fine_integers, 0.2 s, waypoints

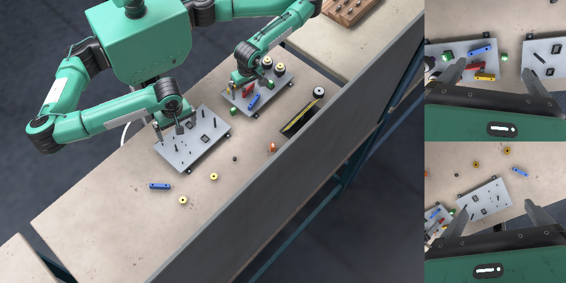R 496 -73 1192, 0 0 -100, 0 -100 0, 110. L 390 257 1047, 0 0 -100, 0 -100 0, 110. Camera 1210 -255 2420, -44 19 -88, 48 87 -6
49560,-7328,119177,31400,-4,-32,11000,39018,25732,104702,31388,-35,70,11000

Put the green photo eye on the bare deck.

49593,-8143,117506,31303,-2331,-47,11000,38772,25432,103803,31382,-2094,-8,11000
